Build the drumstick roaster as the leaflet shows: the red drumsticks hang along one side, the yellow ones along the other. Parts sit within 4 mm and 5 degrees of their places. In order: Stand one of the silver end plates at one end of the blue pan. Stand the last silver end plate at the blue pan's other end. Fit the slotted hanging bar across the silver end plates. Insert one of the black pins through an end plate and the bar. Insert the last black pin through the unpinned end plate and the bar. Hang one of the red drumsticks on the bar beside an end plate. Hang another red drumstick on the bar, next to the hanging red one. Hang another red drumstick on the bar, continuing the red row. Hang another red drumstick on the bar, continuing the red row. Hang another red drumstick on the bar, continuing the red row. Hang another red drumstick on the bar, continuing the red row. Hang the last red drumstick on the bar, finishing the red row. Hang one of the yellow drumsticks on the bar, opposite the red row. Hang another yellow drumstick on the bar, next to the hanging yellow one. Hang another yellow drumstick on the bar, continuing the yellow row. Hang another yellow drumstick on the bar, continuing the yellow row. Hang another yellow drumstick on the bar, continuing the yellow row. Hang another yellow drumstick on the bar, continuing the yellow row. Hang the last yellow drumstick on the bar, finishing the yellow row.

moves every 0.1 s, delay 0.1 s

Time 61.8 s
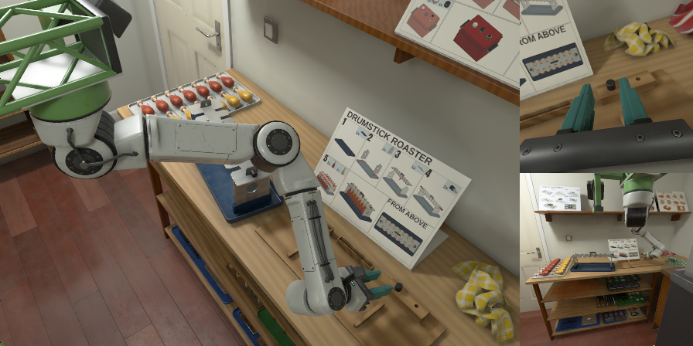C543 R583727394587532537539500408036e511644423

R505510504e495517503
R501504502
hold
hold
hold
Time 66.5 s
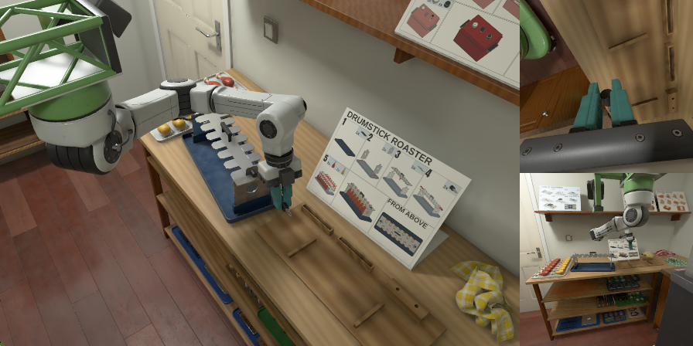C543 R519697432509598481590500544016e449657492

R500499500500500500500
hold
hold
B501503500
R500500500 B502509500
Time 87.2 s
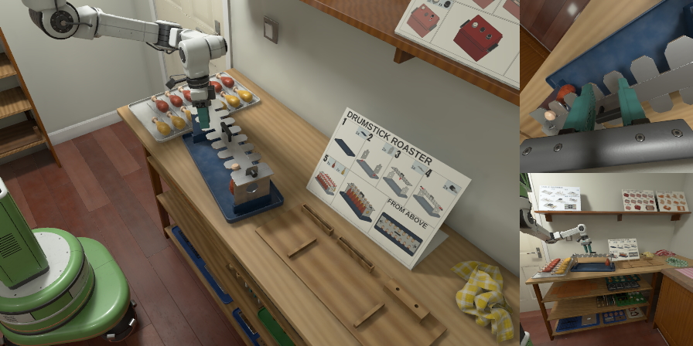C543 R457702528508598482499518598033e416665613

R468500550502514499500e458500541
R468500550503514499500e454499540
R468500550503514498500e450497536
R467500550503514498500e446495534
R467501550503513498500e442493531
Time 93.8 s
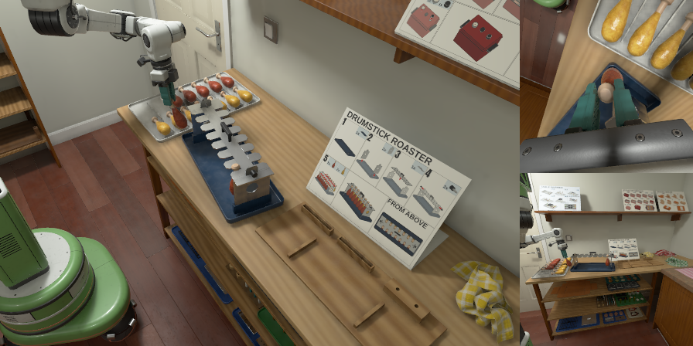C543 R426709563506599489524509597023e374668638

R526500449498486503500e562501469
R526500448498486503500e555508462
R526500448499486502500e550508457
R527500449500486502500e548502455
R527500449501486502500e549488457
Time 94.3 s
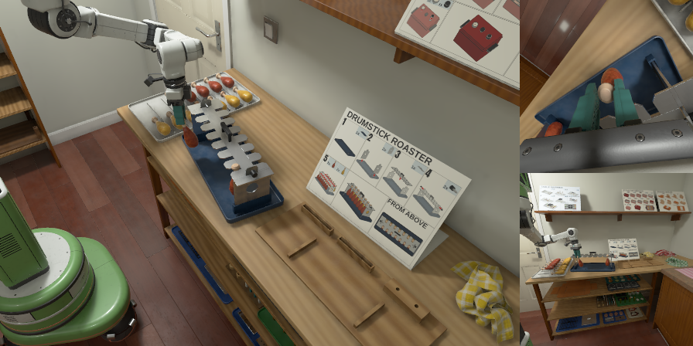C543 R440710536503599489498511599023e406670620

R527500450502486502500e547484454
R527500450503486501500e541488449
R527500450503486501500e534492445
R527500450503486501500
R527500451503487501500
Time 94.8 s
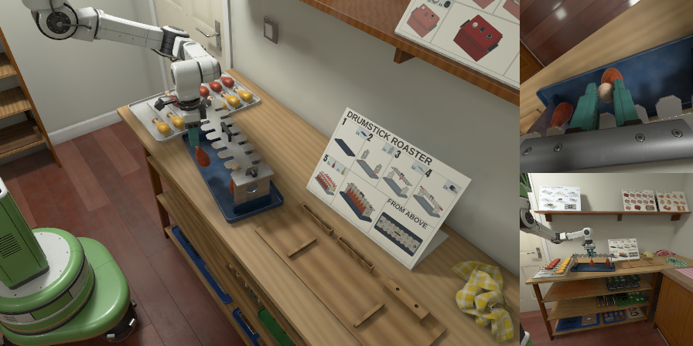C543 R454710509501600495472505596023e429665593

R529500457503489500500
R531500466503491500500
R528500480502494500500e510487471
R522501491
R514500499
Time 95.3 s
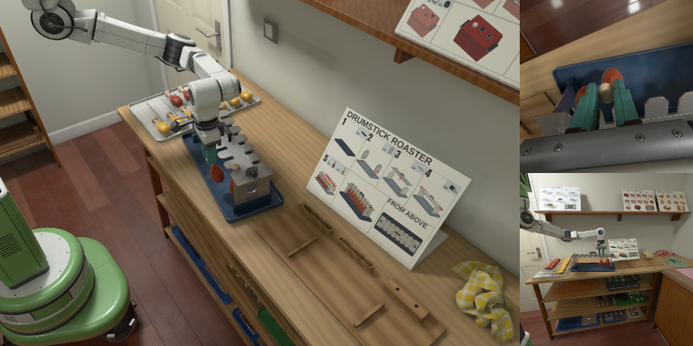C543 R468711491499600500457500590023e439660568

hold
hold
hold
R507498504499499499500
R513498507497499498500
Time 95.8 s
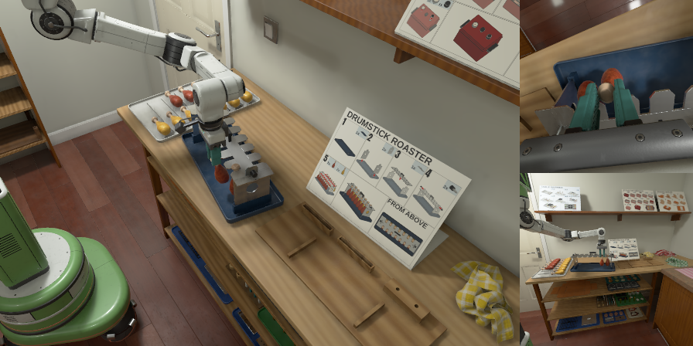C543 R471711491500600499456501590023e439659567

R519498509496500498500
R520500509497500498500
R516502507498500499500
R509504505499500499510
R504503502
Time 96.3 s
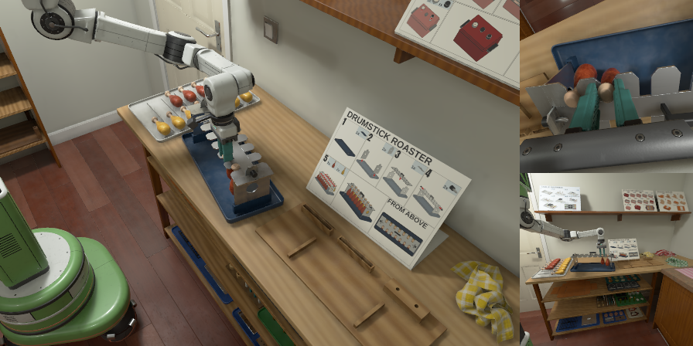C543 R479711495502600495456506590023e439659570

hold
hold
hold
hold
hold
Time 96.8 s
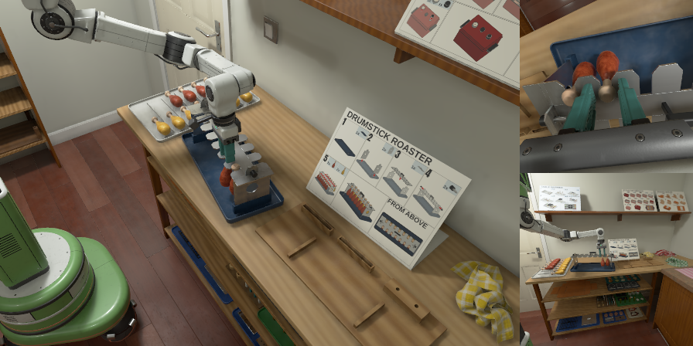C543 R480712495503600494456506590033e438660571

hold
hold
hold
R500492500498500499500
R500483500496501498500
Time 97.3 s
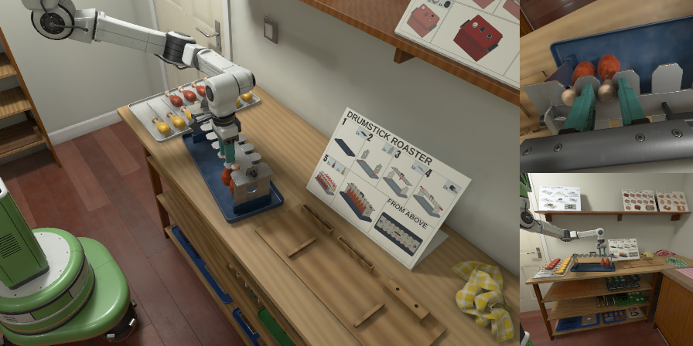C543 R480711495504600493456508590033e438659571

R497477505493502496500e498496521
R493477512492504495500
R486484526494507496500
R480492537498510498500
R476498545501512499500
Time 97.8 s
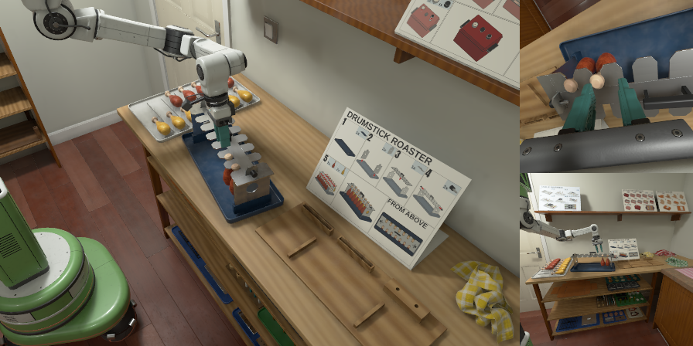C543 R476702503509598483465519591033e436659583

R475500548501514499500e476504547
R474501549501514499500
R474500549502514499500
R473500549503514499500
R474500550503514498500e465499542
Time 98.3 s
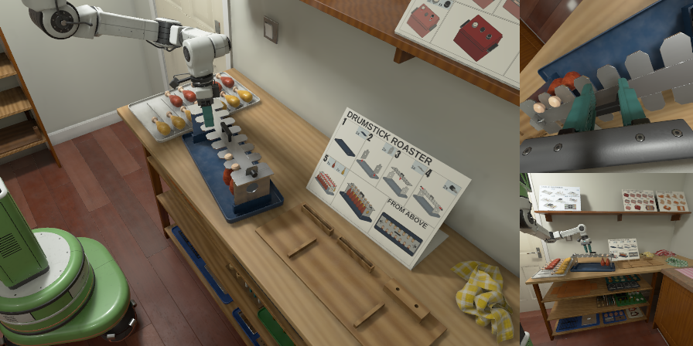C543 R463701528508598483489518598033e422663607

R474500550502513498500e462497541
R474500550502513499500
R474500550503514499500
R474500550503514498500
R474500549503514498500e451493531
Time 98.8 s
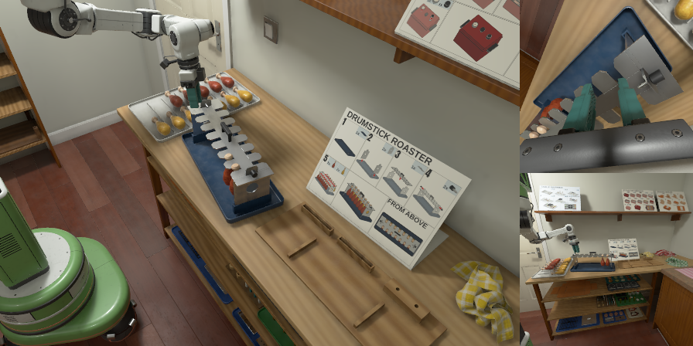C543 R448701557509598485516514598033e396663632

R474501549503513498500e449491528
R475503550504513498500e448491524
R474506549505513499500e449491520
R475512548507513501500
R475518547508512502500
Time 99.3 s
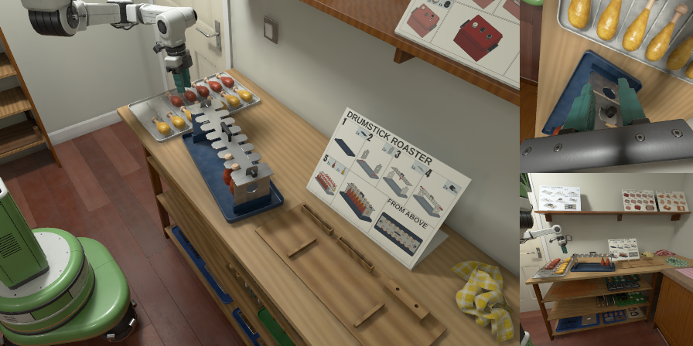C543 R434704583509599491540505592033e369658644

R476522546507512504500
R476524545507512505500
R476525544505512504500e463491504
R476525543503512503500e462492502
R477524544501512502500e461495499
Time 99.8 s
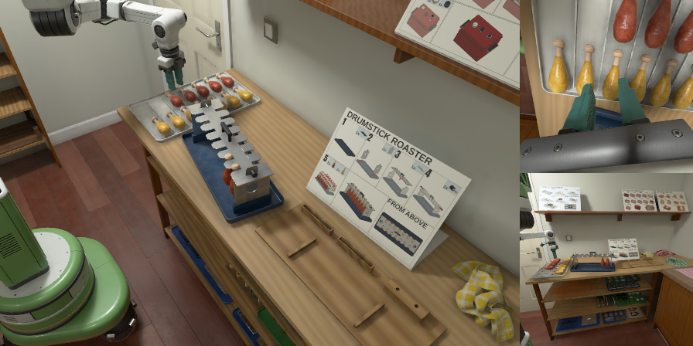C543 R422716605502600499557500582033e352655646

R478524543501512501500e463497497
R477524543501512500500e465496496
R477525542500512500500e468496495
R478524542500512500500
R480522539501511500500
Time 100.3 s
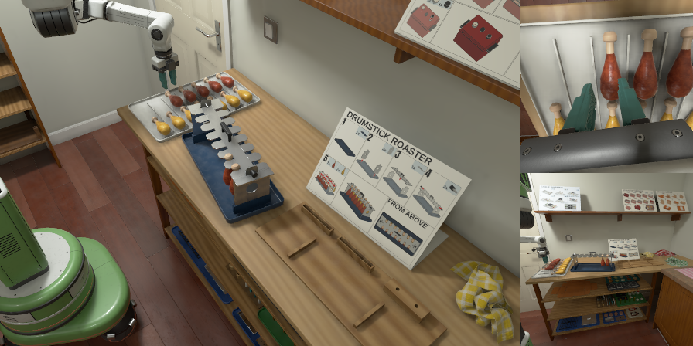C543 R409731630500600499575500566033e330653644

R485517529501508500500
R490511518500505500500
R495504509500503500500
R498501503
hold
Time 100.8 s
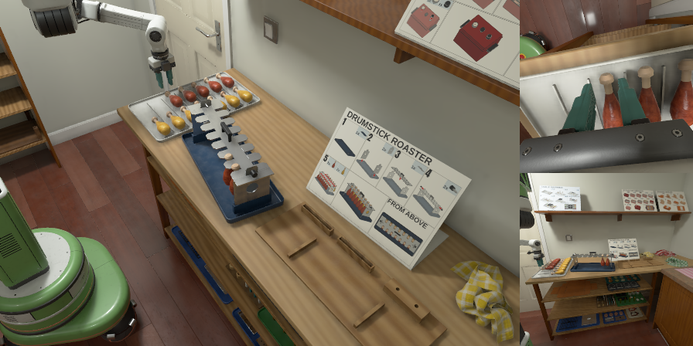C543 R405736639500600500581500559033e326653643

hold
R500505499
R501512499
R501521499
R501526499
R500522500
